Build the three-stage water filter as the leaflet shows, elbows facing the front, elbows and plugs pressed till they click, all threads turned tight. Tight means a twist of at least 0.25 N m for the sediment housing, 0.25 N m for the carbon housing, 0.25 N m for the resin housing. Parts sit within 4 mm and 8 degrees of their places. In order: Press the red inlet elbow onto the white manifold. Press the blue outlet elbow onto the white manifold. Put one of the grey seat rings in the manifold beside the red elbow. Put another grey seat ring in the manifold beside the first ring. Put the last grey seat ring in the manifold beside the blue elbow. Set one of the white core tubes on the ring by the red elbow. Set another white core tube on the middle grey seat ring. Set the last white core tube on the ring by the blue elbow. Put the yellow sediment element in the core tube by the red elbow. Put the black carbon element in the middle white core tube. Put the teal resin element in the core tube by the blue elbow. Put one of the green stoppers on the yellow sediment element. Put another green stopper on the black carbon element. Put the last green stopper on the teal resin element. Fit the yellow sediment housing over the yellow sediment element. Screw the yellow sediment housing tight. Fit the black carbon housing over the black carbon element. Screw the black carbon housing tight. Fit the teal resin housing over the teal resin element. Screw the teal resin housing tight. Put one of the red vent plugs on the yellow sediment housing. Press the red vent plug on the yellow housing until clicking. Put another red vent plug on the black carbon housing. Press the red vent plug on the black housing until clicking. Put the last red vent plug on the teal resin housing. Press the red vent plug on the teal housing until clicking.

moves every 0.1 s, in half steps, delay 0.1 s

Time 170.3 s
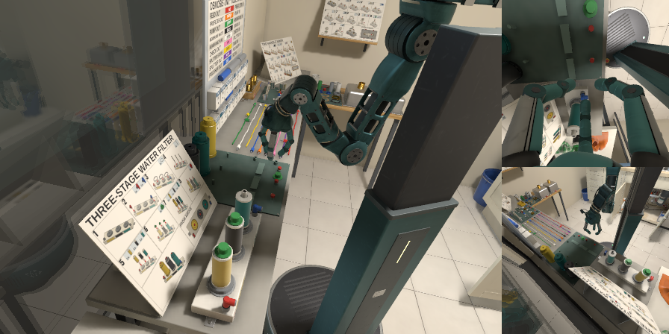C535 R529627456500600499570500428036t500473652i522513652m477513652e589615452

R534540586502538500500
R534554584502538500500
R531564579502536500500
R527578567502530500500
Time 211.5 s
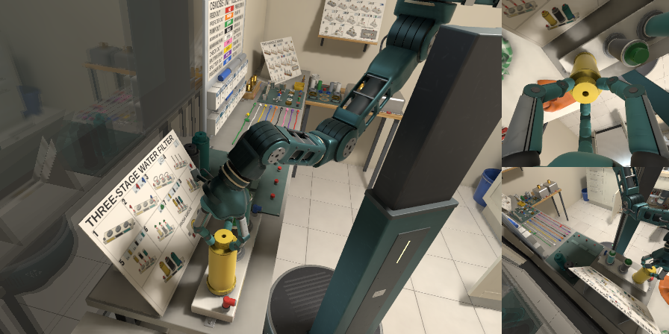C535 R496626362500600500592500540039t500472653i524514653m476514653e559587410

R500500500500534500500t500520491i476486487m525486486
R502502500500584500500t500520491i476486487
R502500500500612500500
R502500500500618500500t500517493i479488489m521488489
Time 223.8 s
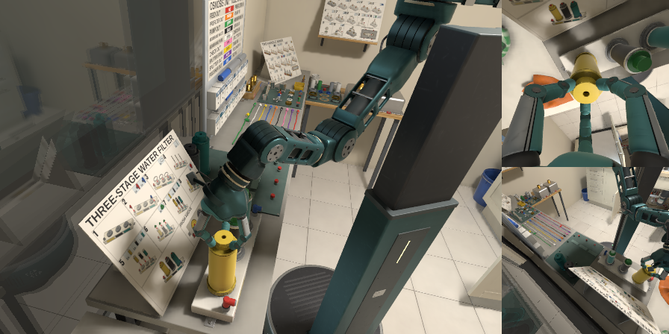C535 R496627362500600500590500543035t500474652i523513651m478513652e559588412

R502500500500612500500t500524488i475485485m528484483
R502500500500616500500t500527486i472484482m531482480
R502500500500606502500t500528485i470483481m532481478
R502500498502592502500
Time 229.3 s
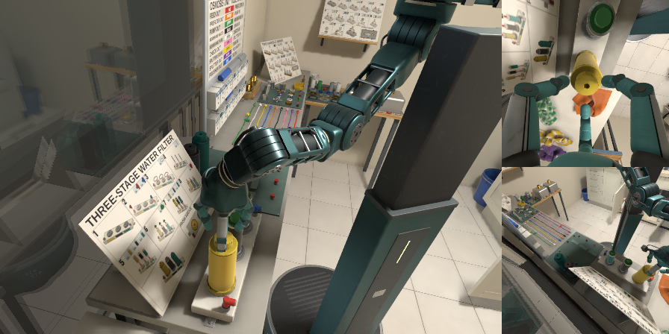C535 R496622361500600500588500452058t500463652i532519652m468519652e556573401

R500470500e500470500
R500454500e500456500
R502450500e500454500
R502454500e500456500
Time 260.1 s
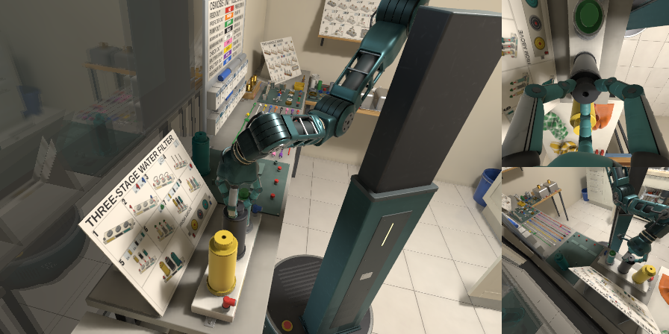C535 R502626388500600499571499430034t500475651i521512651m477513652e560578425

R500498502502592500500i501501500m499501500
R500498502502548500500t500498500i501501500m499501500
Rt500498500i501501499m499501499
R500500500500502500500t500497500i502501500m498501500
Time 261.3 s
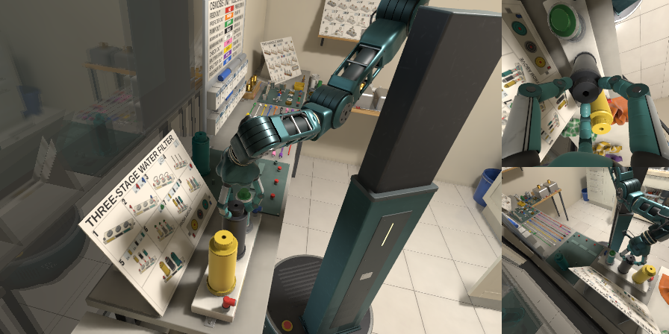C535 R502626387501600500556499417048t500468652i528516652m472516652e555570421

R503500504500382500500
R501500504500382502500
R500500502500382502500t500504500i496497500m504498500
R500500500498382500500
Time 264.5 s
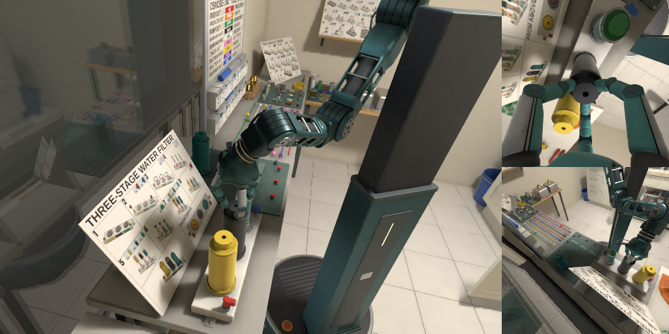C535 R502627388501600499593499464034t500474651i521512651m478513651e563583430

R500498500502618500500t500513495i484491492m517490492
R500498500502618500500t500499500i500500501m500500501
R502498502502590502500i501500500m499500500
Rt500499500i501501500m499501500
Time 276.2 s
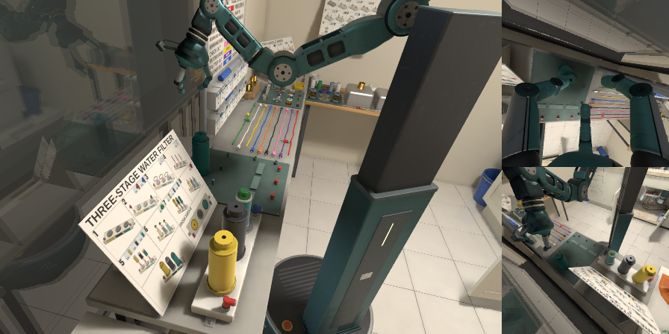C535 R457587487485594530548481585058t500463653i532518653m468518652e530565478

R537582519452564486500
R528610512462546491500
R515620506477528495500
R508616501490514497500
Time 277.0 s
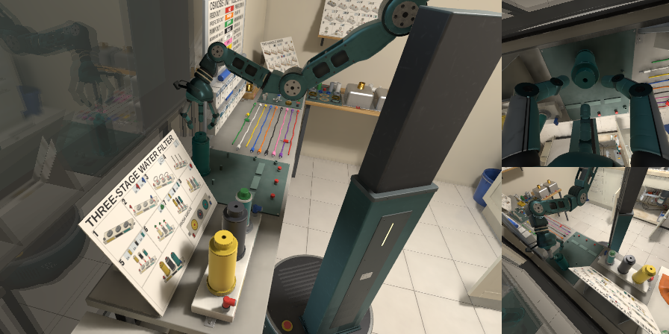C535 R465624489501600500580499560058t500463653i532518653m468518652e541578486

hold
hold
hold
R502516498
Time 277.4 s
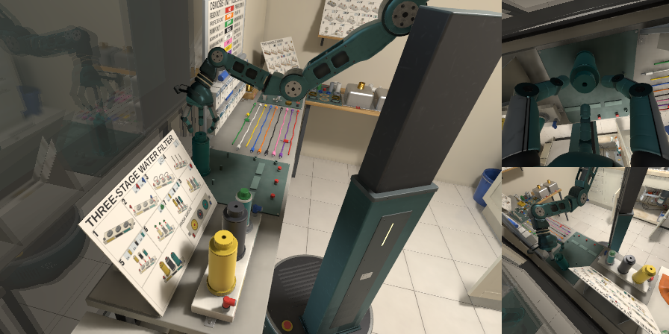C535 R465626489501600500580499560058t500463653i532518653m468518652e542579485

R500534498500500502500
R500540500
R500532500
R500518500
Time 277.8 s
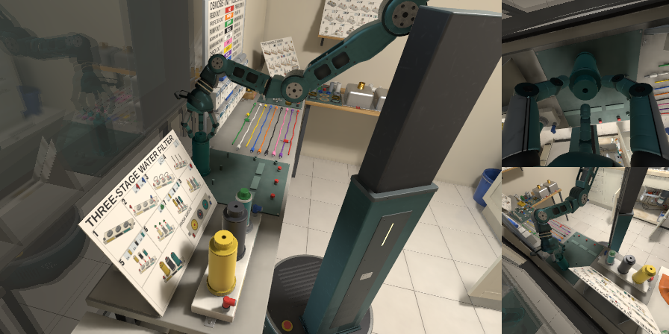C535 R465632489500600500580500560058t500463653i532518653m468518652e543580485

hold
R500500500
Rt500503500i497498500m502499500
Rt500509500i492496500m507496500
Rt500506500i496497500m504497500
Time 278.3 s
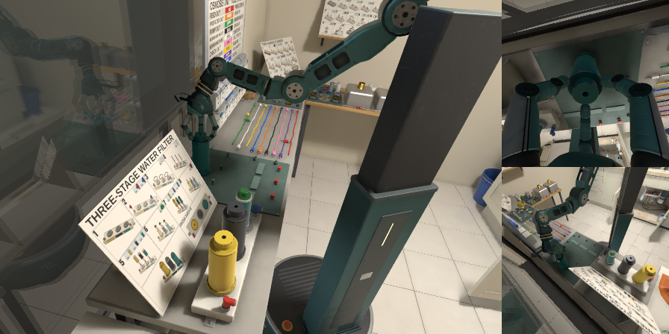C535 R465634489500600500580500560057t500463653i532518653m468518652e543580485

Rt500513496i484491494m516491495
Rt500502500i498499500m501499500
Rt500503501i497498501
Rt500517493i480488490m520488490
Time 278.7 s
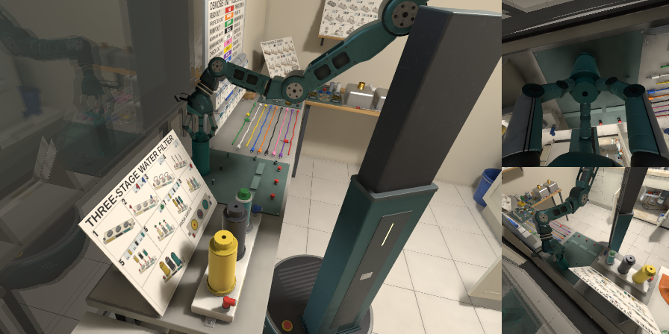C535 R465634489500600500580500560038t500472652i523513651m476514651e543580485

Rt500534480i460477469m541477470
Rt500538474i456475459m545474461
Rt500532480i462478469m539478470
Rt500528484i467481476m533481477
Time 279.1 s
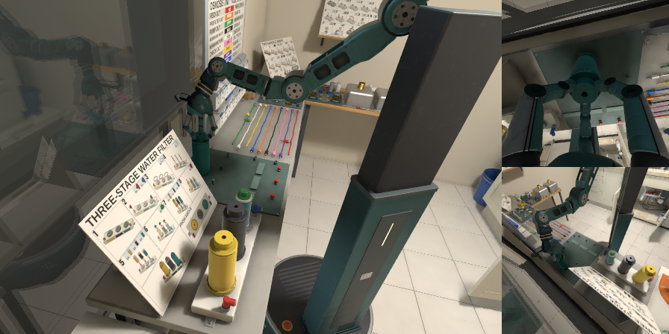C535 R465634489500600500580500560033t500475651i520512650m478513650e543580485

Rt500527485i468482477m532481478
Rt500528484i467481476m534480476
Rt500530483i466480474m535479475
hold
R500496500
R500484500
R502466500
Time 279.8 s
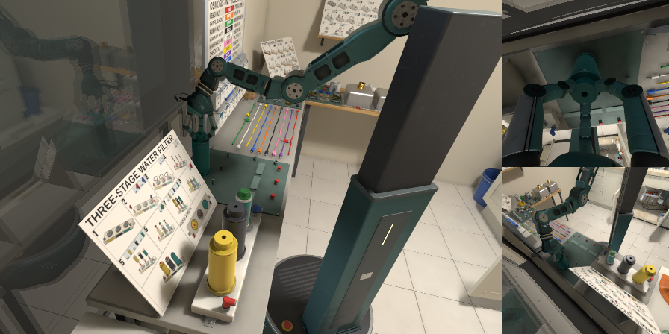C535 R465634489500600500580500560033t500475651i520512651m478513651e543580485

R502444498
R503426495
R507410489
R513400478
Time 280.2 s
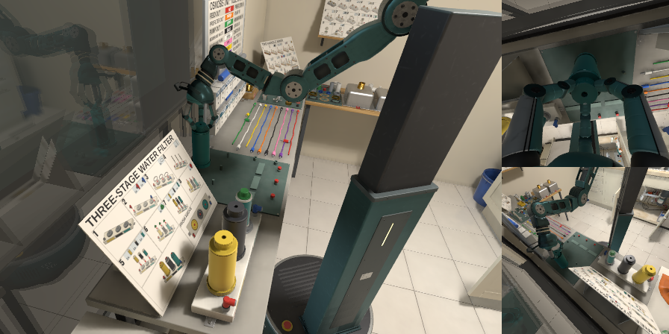C535 R465622489499600500580500560033t500475651i520512651m478513651e543580485

R521400463
R527404450500498498500
R536418437i466479475m535479475
R540430426498496500500i467479475m535479475
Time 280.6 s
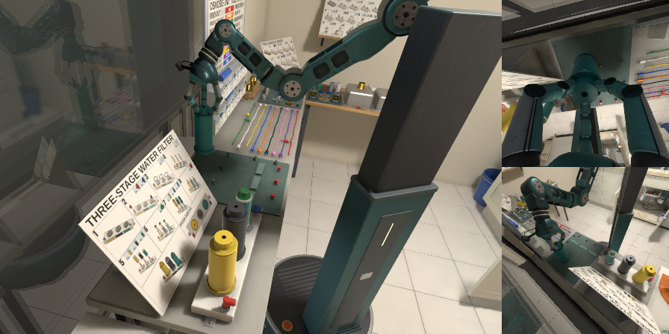C535 R470602481500600500579500561033t500475651i520512651m478513651e541578483

R547446417498496500500i467479475m535479475
R551456412500494498500i467479475m534479475
R554468406500494498500i467479475m534479475
R553478404500494500500i467479475m534479475
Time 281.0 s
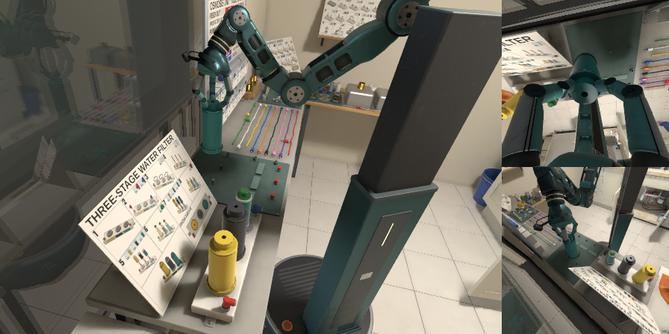C535 R479591464499600500577501563033t500475651i520512651m478513651e541579475

R555486404500492500500i467479475m534479475
R555490404498492498500i467479475m534479475
R555492404498490498500i467479475m534479475
R553492404500490500500i467479475m534479475
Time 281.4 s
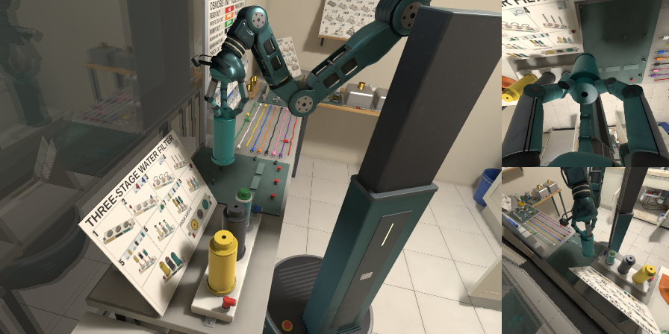C535 R491589444499600499574501567033t500475651i520512651m478513651e544582464

R553494404500490500500i467479475m534479475
R554496406500490500500i467479475m534479475
R551496412498490500500i467479475m534478475
R544498421498490500500i467478475m534478475
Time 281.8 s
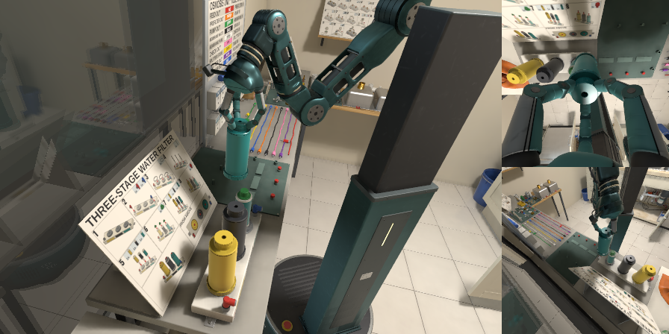C535 R501588424499600500569501572033t500475651i520512651m478513651e549584453

R533506443i467478475m534478475
R521512465500496500500i467478475m534478475
R510508485i467478475m534478475
Ri467478475m534478475
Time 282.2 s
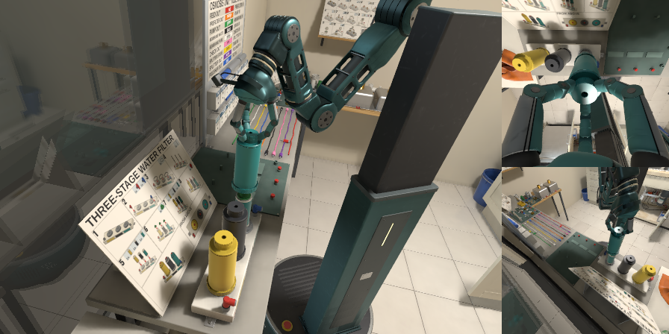C535 R508589414498600499566502575033t500475651i520512651m478513651e554585446

Ri467478475m534478475
Ri468478475m534478475
R500500500i468478475m534478475
R500504500500500498500i468478475m534478475
R500510500i468478475m534478475
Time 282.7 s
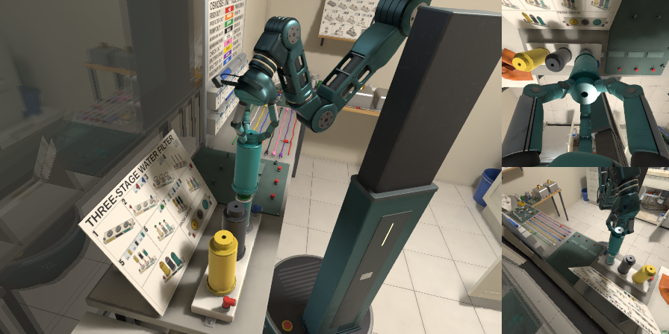C535 R508589413499600499566502575033t500475651i520512651m478513651e554585446

R498516502i468478475m534478475
R498524502i468478475m534478475
R500540500i468478475m534478475
R502558500i468478475m534478475
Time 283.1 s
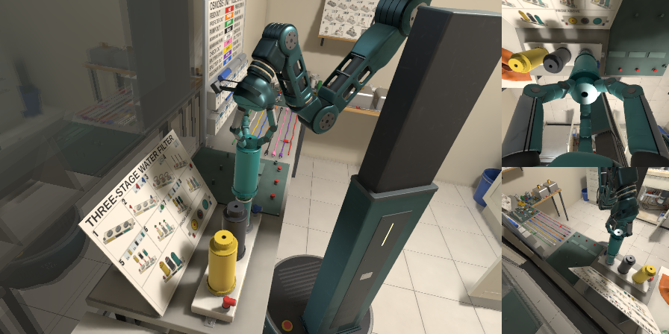C535 R507594414499600499566501575033t500475651i520512651m478513651e555587447

R502572500i468478475m534478475
R502582502i468478475m534478475
R500584502i468477475m534478475
R500582500i468477475m534478475
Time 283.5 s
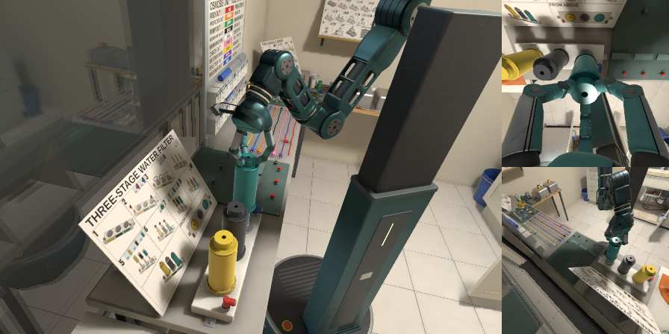C535 R508609414500600499566501575033t500475651i520512651m478513651e563593451

R500568500i468477475m534478475
R502554500i468477475m534478475
R500534500i468477475m534478475
R500522500i468477475m534477475
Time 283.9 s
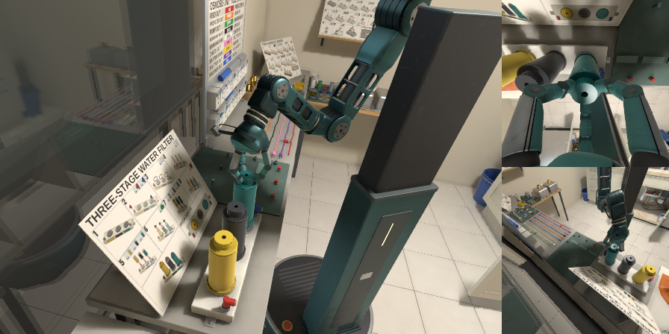C535 R507622414500600499566501575033t500475651i520512651m478513651e570597454

R500514500i468477475m534477475
R500514500i468477475m533477475
R500508500i468477475m533477475
Ri468477475m534477475
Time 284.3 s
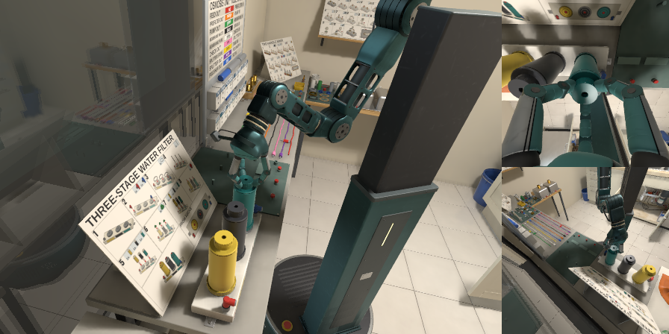C535 R507625413499600499566501575033t500475651i520512651m478513651e571598455

Ri468477474m534477474
Rt500530482i468477474m534477474
Rt500524488i474482483m527482483
R500504500502498498500t500508497i491493496m510493496
R500504498t500499500i500500501m500500501
R500504498502508498500t500499500i501500500m499500500
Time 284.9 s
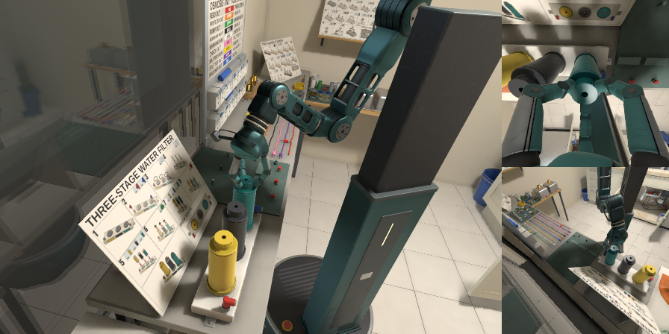C535 R507625414499600499565501576034t500474651i521512651m478513651e571598455

R500504498502512500500t500498500i501501500m499501500
R500504498500472500500t500498500i501501500
R502502500500420498500t500498500i502501500m499501500
R500500500500390498500t500498500
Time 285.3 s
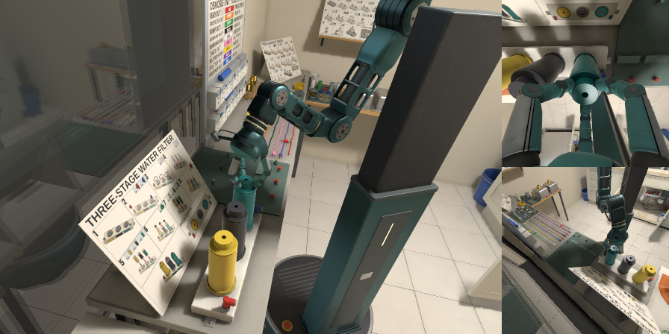C535 R507626413500600500563500578039t500471651i523513651m475514651e571597455

R498496500500382500500t500497501i502501501m500500501
R498496498498382500500m502499501
R498496498498390500500
R500498498498432500500t500500501i499500500m501500500
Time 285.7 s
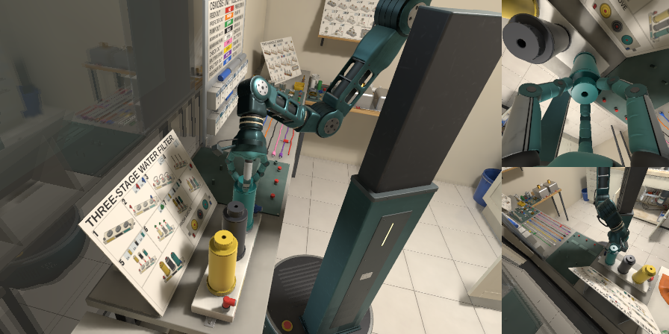C535 R507625413500600500489500599044t500468652i526515652m475514652e562593455

R500498500500484500500t500512496i485492494m513492494
R500498502500546500500t500523491i473484485m526485485
R500498502500592500500t500527487i467481478m533481478
R502498500500614500500
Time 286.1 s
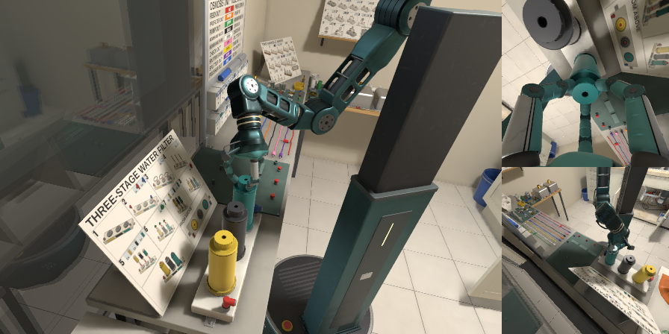C535 R507625413500600500471500596035t500474651i522513651m478513651e559591454

R502496500500618500500t500517492i476486486m525486486
R502496500500620502500t500505498i491495497m509495497
R502496500500612502500t500499500i501500500m499500500
R502496500500570502500t500498500i501501500m499501500
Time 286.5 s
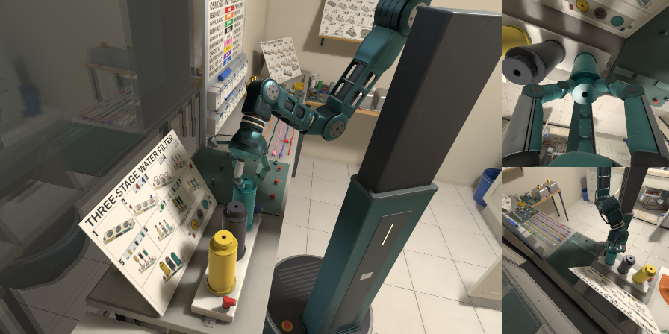C535 R507625413501600500549499587034t500475650i522513651m478513651e568596455

R502498500500516502500t500498500i501501500m499501500
R500498500500454502500t500498500i501501500m498501500
R500500500500410500500i501500499
R498500500500388500500
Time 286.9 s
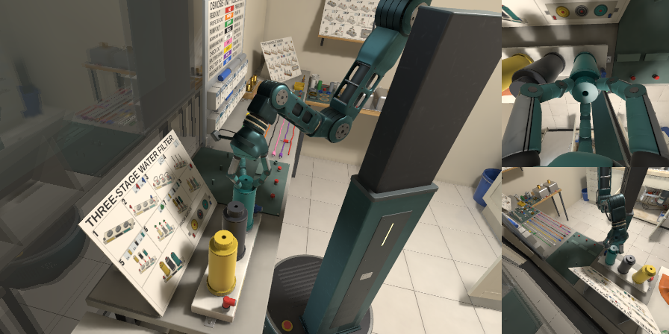C535 R508625413500600500569500572039t500472651i524514652m476514652e570597455

R500500500498384500500t500499502i499499501m501499501
R498500500498382500500t500501502m503498501
R498500500498390500500t500502501i502501501
R500498498500432500500i500500501m501500500
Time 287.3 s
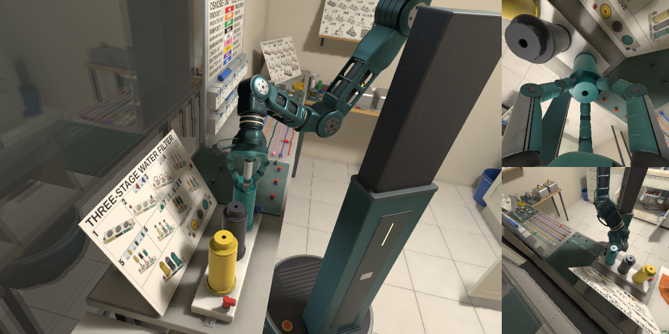C535 R507625413500600500489500599041t500470652i525514652m476514652e562593455

R500498500500486500500t500511496i486492494m513492494
R500500500500546500500t500520491i473485486m526485485
R500500500500592500500t500521490i472484484m529483483
R500500500500614500500t500516493i478487488m524486487
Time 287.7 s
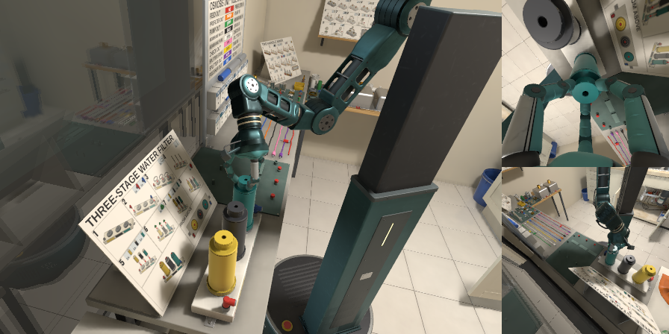C535 R507625413500600500471500596035t500475651i522513652m478513652e559591454

R500498500500618500500t500512495i483490492m517490491
R500498502500618500500t500504499i494497498m506497498
R500498502500610500500t500499500i501500500m499500500
R500498500500568502500t500499500m499501500
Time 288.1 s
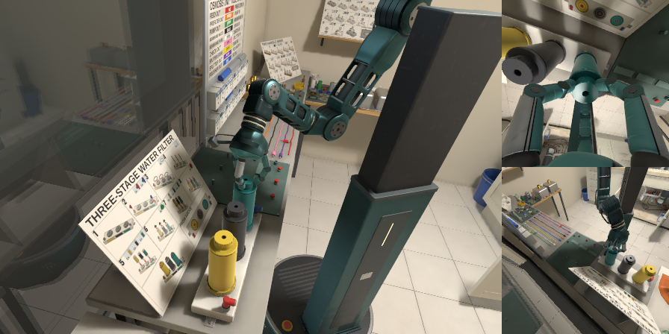C535 R508625413501600500541499591034t500475651i522513652m478513652e569597455

R500500500500514502500t500498500i501501500m499501500
R500500502500452500500t500498500i502501500m499501500
R500500502500410498500t500497500i503502500m497502500
R498500500500388500500
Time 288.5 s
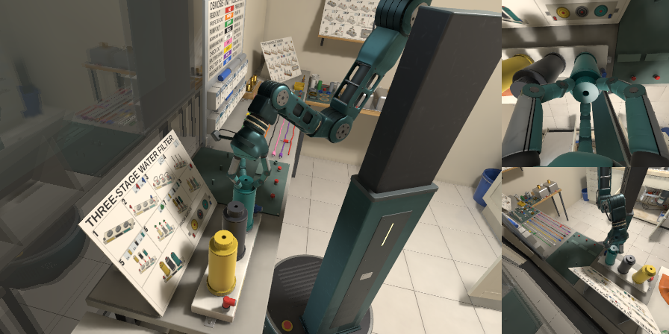C535 R508625413500600500564500577040t500472652i524514652m476514653e570597455

R500502500500382500500t500501501i498499500m503498500
R500500500500382500500t500503501i496498500
R498498500498390498500
R498498498498432498500t500502499i497498499m503498498
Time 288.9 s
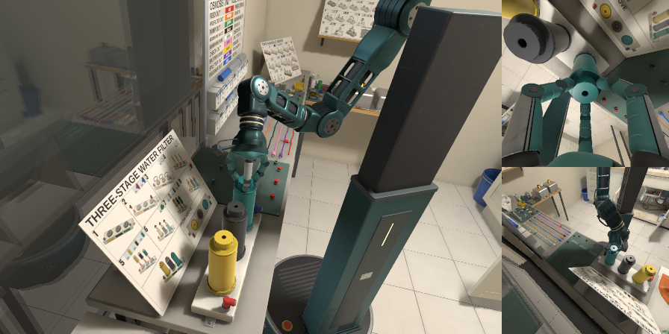C535 R508625413500600501488499599040t500471652i525514652m476514653e562593454

R500500500500486500500t500512495i484491493m516491492
R500500500500548500500t500521490i474485485m526485484
R502500500500592500500t500517493i479488489m522487488
R502500502500614500500i479488488m523487487
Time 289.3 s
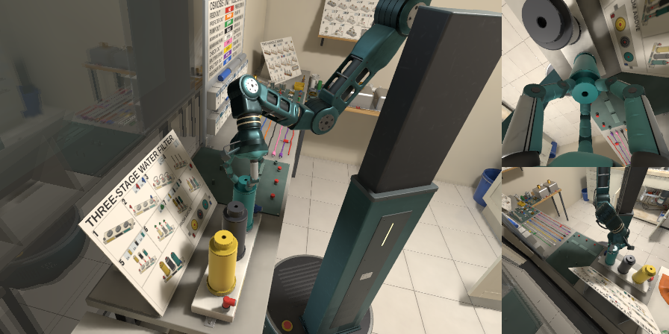C535 R507625413500600500472500596034t500474651i522513651m478513652e559591454

R502498502500618500500t500512495i484491492m518490492
R502498500500618500500t500504499i494497498m506496498
R502498500500610502500t500499500i501500500m499500500
R502498500500568502500t500499500m499501500
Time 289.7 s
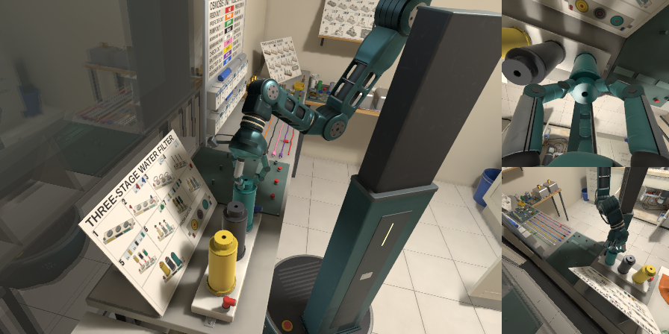C535 R507625413501600500550499587035t500474652i522513651m478513652e569596455

R502500500500516502500t500498500i501501500m499501500
R500500500502454502500t500498500i501501500m498501500
R500500500502410500500t500497500i502501500m497502500
R498500500500388500500t500498499
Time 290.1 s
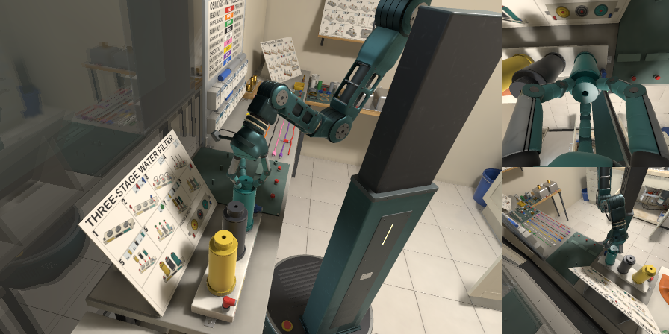C535 R508625413500600500564500577040t500471652i525514652m476514652e570597455

R500500500498382500500t500502500i499499500m502499500
R500500500498382500500t500503501i497498501
R498498500498390500500
R498498500500432498500t500499500i499500500m500500501
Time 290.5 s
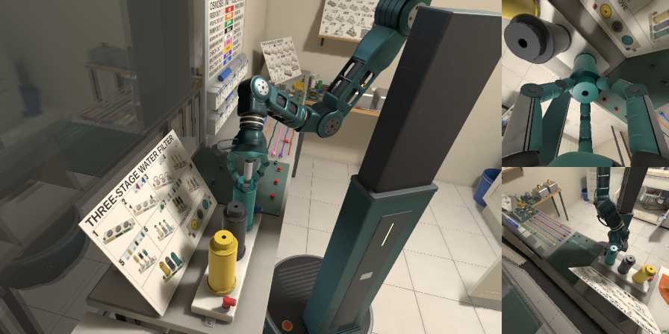C535 R508625413500600500489500599040t500471652i525514652m476514652e562593455

R500500500500486498500t500510496i487493494m512493495
R500500500500548500500t500519491i476486486m524486487
R500500500500592500500
R500500500500614500500m523487487
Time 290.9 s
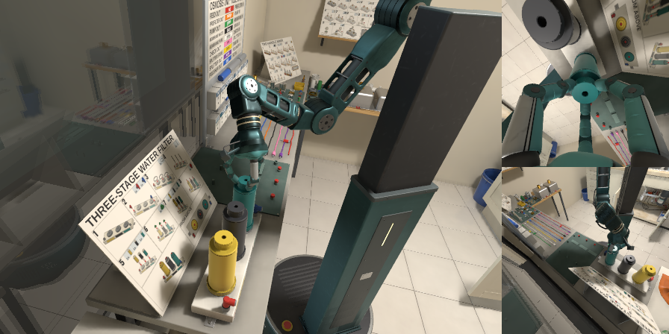C535 R507625413500600500465500594036t500474652i522513652m477513652e559591454

R500498500500618500500t500513495i483490491m518490491
R500498500500618502500t500504499i494497498m506496498
R500498500500610502500t500499500i501500500m499500500
R500498500500570502500t500499500m499501500
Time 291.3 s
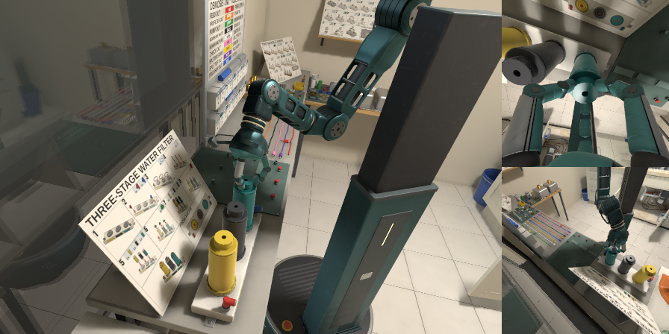C535 R507625413501600500550500587035t500474651i522513651m477513652e569597455

R500498500500530500500t500498500i501501500m499501500
R500500500t500498500i501501500m498501500
R500500500500500500500t500497500i502501500
Rt500498500
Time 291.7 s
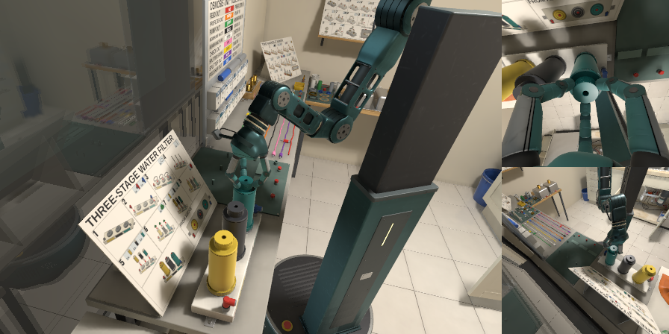C535 R507625413500600500575500566040t500472652i524514652m475514652e571597454

Rt500498500i503502500m498501500
R502500502500496500500t500498500i503502500m498501500
R500502502500484500500m498501500
R500502502502448500500
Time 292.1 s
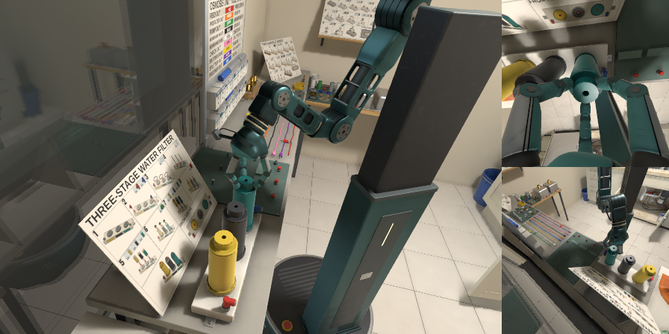C535 R507625413500600500574500567045t500469652i527515652m473515652e572598454

R500500500502410498500t500499500
R498500500500388500500t500499501
R498500500498382500500t500501501i499499501m502499500
R498500500498382500500t500503500i497498500m504498500
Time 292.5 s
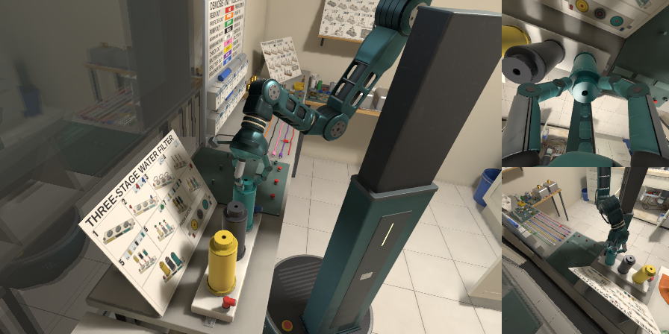C535 R508625413500600501540499592048t500468652i528516652m472516652e567596455

R500498498498390498500t500505500
R500498498498432498500t500505500i496498500m504498500
R500498500500486500500t500504500i496498500m503498500
R500500502502548500500t500503499i495497499m505497499
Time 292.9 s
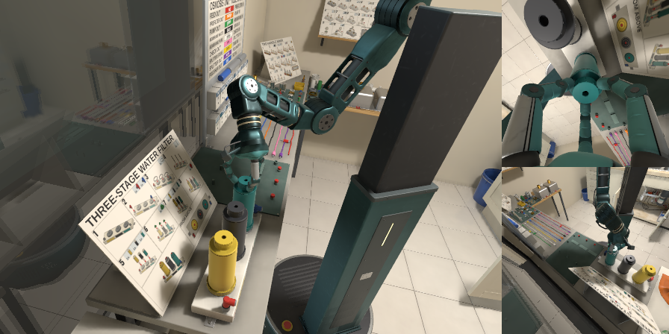C535 R507625413500600499461501592040t500472652i525515652m476514652e558590453

R500500502502592500500t500512495i484491493m516491493
R502500500500612500500t500522490i473484484m527484484
R502500500500616502500t500517493i480488489m521488489
R502500498500618502500t500505499i494497498m506496498
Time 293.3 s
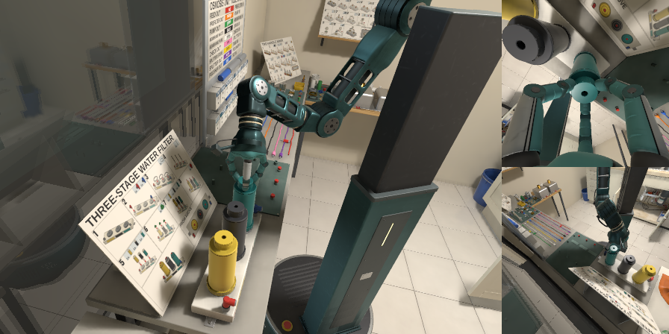C535 R507625414501600501511499599034t500474652i522512652m479512652e564594455

R500500498500610502500t500499501i502501501m498501501
R500498498498568502500t500498501i503502501m497502501
R500500498500514500500t500497500i503502500m497502500
R500502500502454500500t500497500i503502500m497502500
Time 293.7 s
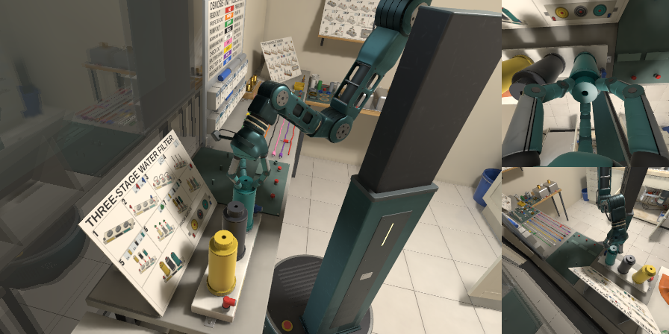C535 R508625413500600500572500569038t500472653i524514653m476514653e571598455

R498502500502410500500t500496500i503502500m497502500
R498500500500386500500
R500498500498382498500t500504500i497498500m503498500
R500498500498382498500t500506500m505497500
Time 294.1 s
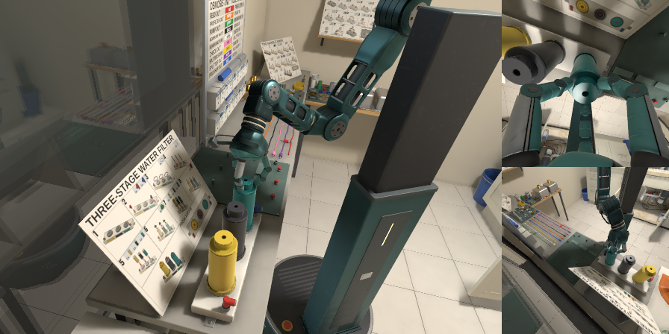C535 R507626413500600501530499596046t500468653i527516653m473515653e567596455

R498500500498390500500i495497500
R498500498498432500500t500504498i495497498m505497498
R500500500500486500500t500512495i485491493m515491493
R500500502502548500500t500516493i481489490m521488489
